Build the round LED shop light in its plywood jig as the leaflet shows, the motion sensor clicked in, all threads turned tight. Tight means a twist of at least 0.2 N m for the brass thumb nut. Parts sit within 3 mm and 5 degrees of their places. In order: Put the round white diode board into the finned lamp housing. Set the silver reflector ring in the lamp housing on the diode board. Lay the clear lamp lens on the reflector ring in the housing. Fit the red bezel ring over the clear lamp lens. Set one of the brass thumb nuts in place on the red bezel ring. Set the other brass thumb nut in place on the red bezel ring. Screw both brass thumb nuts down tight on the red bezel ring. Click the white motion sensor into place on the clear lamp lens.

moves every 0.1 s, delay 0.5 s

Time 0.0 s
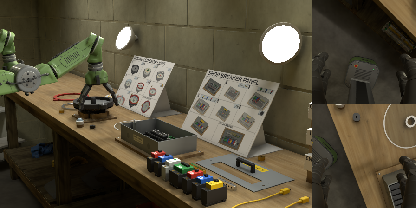C513 R443599691503599516597493525126t518426647i518574647m482574647r482426647e383562636 L339598752511599505592491462126t518574647i518426647m482426647r482574647e290569693

R499499499 L499499499
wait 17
R499499500500501500500 L500500500
R501494499501505498500 L503500504
R504487499502510497500e499502499 L508501510e504499505
R508477498504519494500 L515501520
R512469497507527492500 L521502527
R514461497510532491500 L524502531
R516458497512535491500 L523502529
R516456496514536491500 L517501521
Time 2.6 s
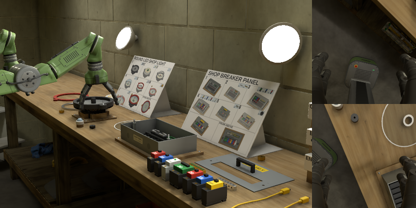C513 R443597691505598517598492520126t518426647i518574647m482574647r482426647e383562636 L340599754511599505592491462126t518574647i518426647m482426647r482574647e290569694

R516456496517535491500 L510500512
R515456495519534492500 L503499505
R515457496521532492500 L500499501
R515461497521529493500
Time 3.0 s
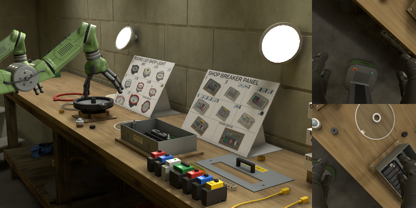C513 R450583690524595522596481479126t518426647i518574647m482574647r482426647e381561634 L349600765511599504592492462126t518574647i518426647m482426647r482574647e298566703

R513466498519525494500
R509476498514518495500
R505485499509510497500
R502493499504504498500
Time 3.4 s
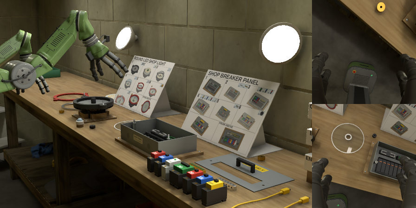C513 R457565689547584527570483431126t518426647i518574647m482574647r482426647e380559634 L353600770511599505592492462126t518574647i518426647m482426647r482574647e302565709

hold
R499500499500500500500
Re514519512
Re514519512
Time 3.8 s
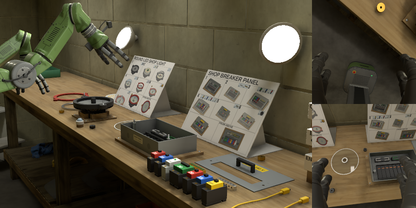C513 R463553688562573528544498410126t518426647i518574647m482574647r482426647e380558634 L353600770511599505592491462126t518574647i518426647m482426647r482574647e302565709

hold
hold
R498499498 L498499499
L498499498
R498499499
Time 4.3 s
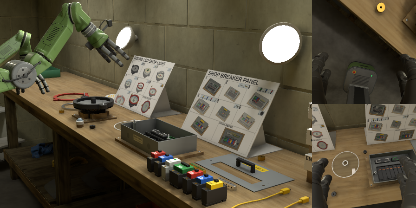C513 R463551688563572529542500409126t518426647i518574647m482574647r482426647e380558634 L353600770511599505592491462126t518574647i518426647m482426647r482574647e302565709

L499499499
hold
R499499499
B502501499
B506506496
B513512491
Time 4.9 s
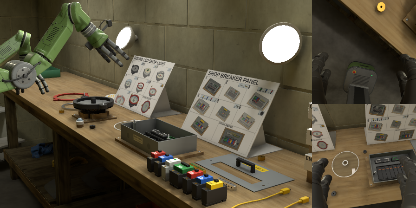C513 R463551688563572529542500409126t518426647i518574647m482574647r482426647e380558634 L353600770511599505592491462126t518574647i518426647m482426647r482574647e302566709

B521519486
B529524482
B535530478
B540534474
B545538470
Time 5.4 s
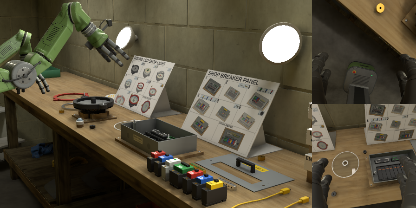C513 R464551688563572529541500409126t518426647i518574647m482574647r482426647e380558635 L354600771511599505592492461126t518574647i518426647m482426647r482574647e302566710

B549541468
B552544466
B553545465
B555546464
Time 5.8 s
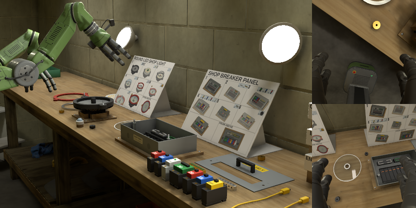C513 R466551696565572525536500407126t518426647i518574647m482574647r482426647e379558646 L361600785512599504590491456126t518574647i518426647m482426647r482574647e306566725

B555546465
B554545465
B551543467
B548541469
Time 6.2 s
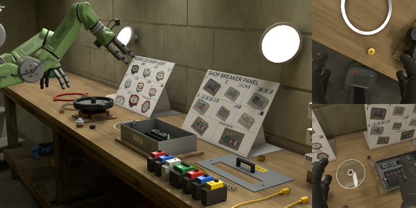C513 R471551707567572518527500404126t518426647i518574647m482574647r482426647e380558665 L375600805512599503585492448126t518574647i518426647m482426647r482574647e314566750

B544537472
B538533474
B532528478
B526523483
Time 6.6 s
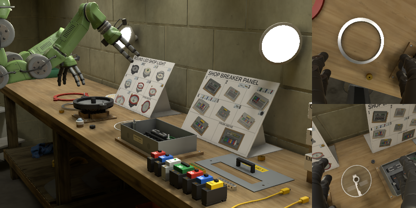C513 R478551720568572511517500401126t518426647i518574647m482574647r482426647e383558686 L392600827512599502579491440126t518574647i518426647m482426647r482574647e326566778

B520517488
B512511492
B505505496
hold
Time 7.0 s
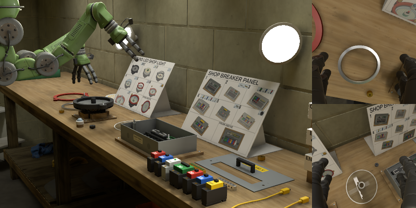C513 R484551729569572506509499400126t518426647i518574647m482574647r482426647e387558704 L407601842512599501574491433126t518574647i518426647m482426647r482574647e338565800

hold
hold
hold
hold
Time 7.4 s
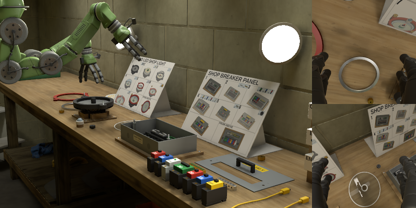C513 R487551732569572503505499400126t518426647i518574647m482574647r482426647e389558712 L414601849512599500572491431126t518574647i518426647m482426647r482574647e344565810

hold
hold
hold
hold
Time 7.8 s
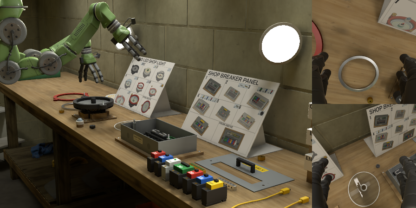C513 R486551731569572504505500400126t518426647i518574647m482574647r482426647e389558712 L413600847512599501572492431126t518574647i518426647m482426647r482574647e344566810

hold
L493500505501500499500t500494500i500506500m500506500r500494500
L486500513502499499500t500489500i500511500m500511500r500489500
L474499524504498498500t500489500i500512500m500512500r500488500
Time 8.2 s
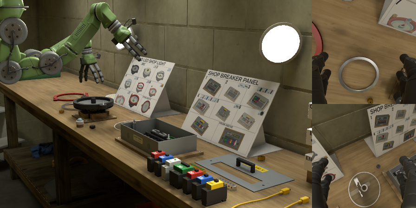C513 R486551732569572503505500400126t518426647i518574647m482574647r482426647e389558712 L414600848512599500572491431126t518574647i518426647m482426647r482574647e344566810

L463499533506498497500t500491500i500511500m500511500r500489500
L455500540508497497500t500493500i500511500m500511500r500489500
L452500543508497497500t500495500i500511500m500511500r500489500
L452500545508497496500t500495500i500511500m500511500r500489500
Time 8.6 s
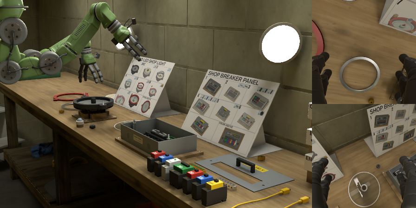C513 R487551731569572504505500400126t518426647i518574647m482574647r482426647e389558712 L412600849513599501572492431125t518570647i518430647m482430647r482570647e343566810

L456500546508497496500t500494500i500511498m500511498r500489498
L470500547508496496500t500492500i500511494m500511494r500489494
L487500548509497496500t500491499i500512488m500512488r500488488
L507500551509497496500t500491498i500512486m500512486r500488486
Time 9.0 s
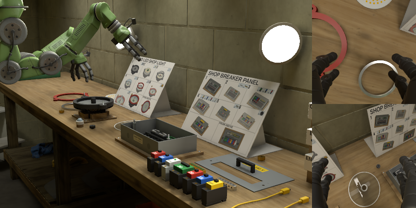C513 R486551731569572504505500400126t518426647i518574647m482574647r482426647e389558712 L397600864517598511574494433098t518558647i518444647m482444647r482556647e334570811

L523500552508497495500t500491494i500504493m500504493r500496493
L532499553508497495500t500491491i500503495m500503495r500497495
L535499552509497495500t500490488
L538501546510497495500t500496494
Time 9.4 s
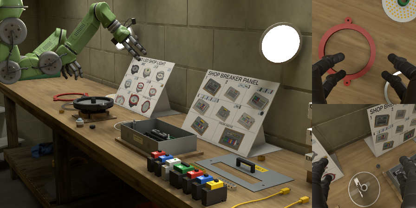C513 R486551731569572504505500400126t518426647i518574647m482574647r482426647e389558712 L382600884523595522577497436075t518550647i518459643m482459643r482541643e326574814

L541504535510497495500t500498496
L546510517509497494500t500499497
L550516500509497494500t500496498i500503499m500503499r500497499
L555522486509497494500t500492499i500512495m500512495r500488495
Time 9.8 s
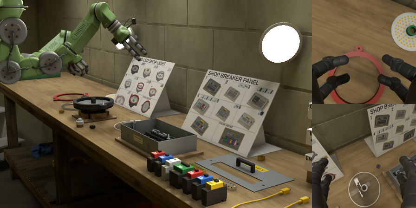C513 R486551732569572504505500400126t518426647i518574647m482574647r482426647e389558712 L391601907527591533579499439054t518538639i518468632m482468632r482532632e332573825

L557524478509498494500t500499499i500499500m500499500r500501500
L558526474508498494500t500501498i500496501m500496501r500504501
L557526474508498494500
L553524476508498494500
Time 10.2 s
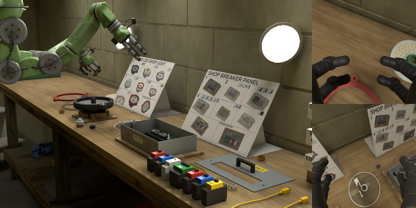C513 R486551732569572503505500400126t518426647i518574647m482574647r482426647e389558712 L406603920530585543582501442049t518534633i518469631m482469631r482531631e341569834

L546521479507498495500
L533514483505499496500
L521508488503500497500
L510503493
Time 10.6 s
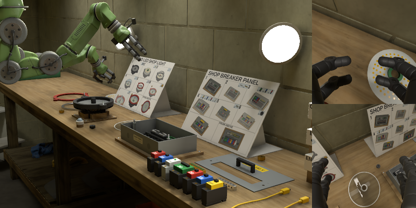C513 R486551731569572503505500400126t518426647i518574647m482574647r482426647e389558712 L429613914534577554584501445043t518530631i518471630m482471630r482529630e350572828

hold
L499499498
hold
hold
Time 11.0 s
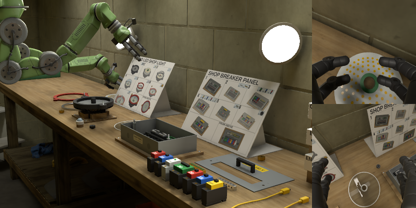C513 R487551732569572503505500400126t518426647i518574647m482574647r482426647e389558712 L448622906537569562586500448047t518531630i518468630m482468630r482532630e360570824

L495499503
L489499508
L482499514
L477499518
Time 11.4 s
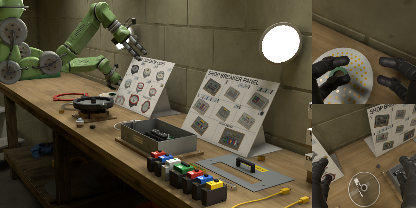C513 R486551731569572504505500400126t518426647i518574647m482574647r482426647e389558712 L450622905538568562585500448047t518531630i518468630m482468630r482532630e362570824

L480500515
L486499511
L493499505
L497499501501500501500
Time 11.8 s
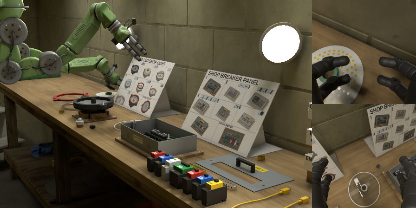C513 R487551731569572504505500400126t518426647i518574647m482574647r482426647e389558712 L448622907538568562585500448047t518531630i518468630m482468630r482532630e360571824

hold
hold
L495499502
L491499507
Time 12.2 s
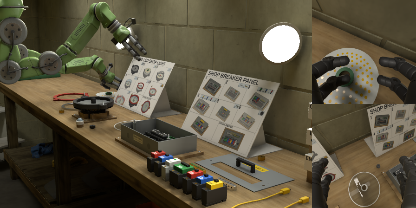C513 R486551732569572504505500400126t518426647i518574647m482574647r482426647e389558712 L441623913538568562585500448047t518531630i518468630m482468630r482532630e356573826

L486499513500499499500
L483498516
L485499513
L490498508
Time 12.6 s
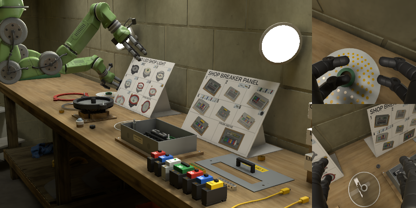C513 R486551731569572504505500400126t518426647i518574647m482574647r482426647e389558712 L441622913538568563585501448047t518531630i518468630m482468630r482532630e356573827

L494499504
hold
hold
hold
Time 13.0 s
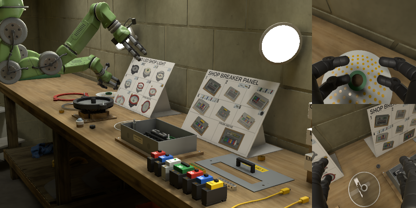C513 R486551732569572504505500400126t518426647i518574647m482574647r482426647e389558712 L435622919538568563586500449047t518531630i518468630m482468630r482532630e353574828

hold
hold
L499499498
hold
hold
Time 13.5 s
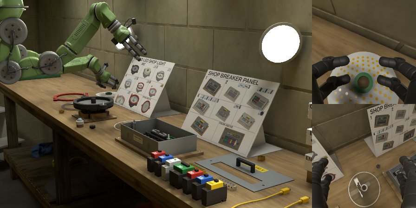C513 R486551732569572504505500400126t518426647i518574647m482574647r482426647e389558712 L433622921538568563586500449047t518531630i518468630m482468630r482532630e352574830

hold
L499504499499500500500
L499510500
L499515500
L499517500
L499515499
L499509499
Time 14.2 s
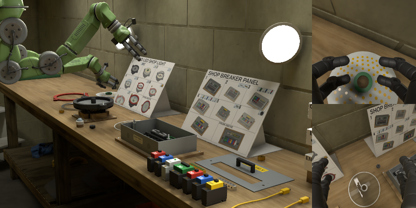C513 R486551732569572504505500400126t518426647i518574647m482574647r482426647e389558712 L433622921538568563586500449047t518531630i518468630m482468630r482532630e352574829

L499504499
L498503498
hold
Lt500499500i500503500m500503500r500497500
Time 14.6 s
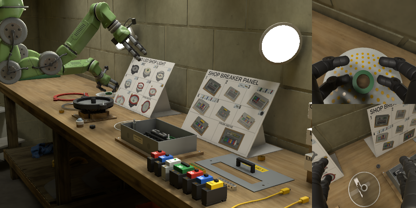C513 R486551732569572504505500400126t518426647i518574647m482574647r482426647e389558712 L433628921538569562586500449047t518531630i518468630m482468630r482532630e353574830

Lt500493500i500508500m500508500r500492500
Lt500496501i500505500m500506500r500495500
Lt500498499i500504499m500505499r500495499
Lt500498499i500505498m500507498r500494498
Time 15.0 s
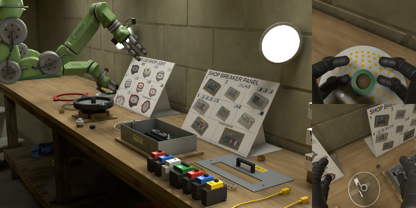C513 R486551731569572504505500400126t518426647i518574647m482574647r482426647e389558712 L433630921538568563586500448047t518531630i518468630m482468630r482532630e353573831

Lt500496498i500507497m500509497r500492497
Lt500497499
Lt500497499i500505499m500509498r500491498
hold
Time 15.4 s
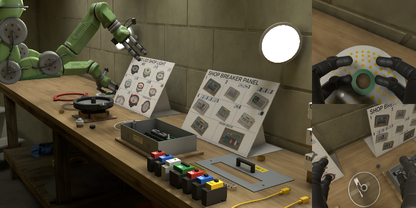C513 R486551731569572504505500400126t518426647i518574647m482574647r482426647e389558712 L433631921538568563586500448037t518527631i518474630m482472630r482527630e353573831

Li500501500
hold
hold
hold
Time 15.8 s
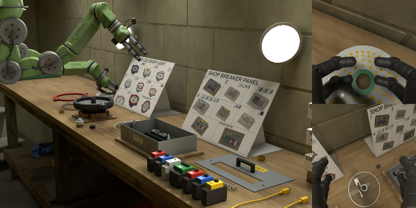C513 R486551732569572504505500400126t518426647i518574647m482574647r482426647e389558712 L433631921538568562586500448027t518523629i518480628m482473629r482526629e353573831

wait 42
L498501498
L498499498
L498494499
L499486499r500492497
L499471499
L499462499
L499465499
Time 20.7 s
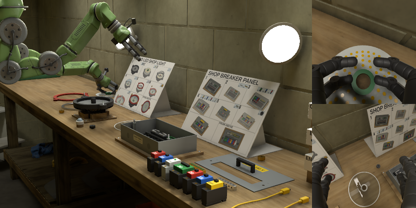C513 R486551731569572504505500400126t518426647i518574647m482574647r482426647e389558712 L433631921538568562586500448024t518522628i518482628m482473630r482526630e353574831

L499476499
L499487499
hold
hold
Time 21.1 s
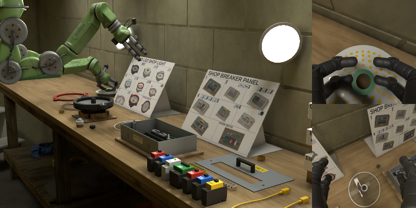C513 R486551732569572503505500400126t518426647i518574647m482574647r482426647e389558712 L433623921538568562586500448024t518522628i518482628m482473630r482526630e352574830

hold
hold
hold
hold
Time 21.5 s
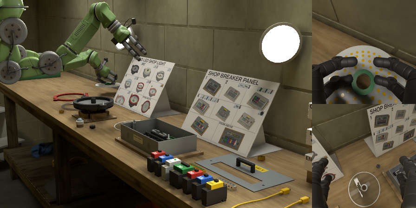C513 R486551731569572503505500400126t518426647i518574647m482574647r482426647e389558712 L433615921538568562586500449024t518522628i518482628m482473630r482526630e352572829

hold
hold
hold
hold
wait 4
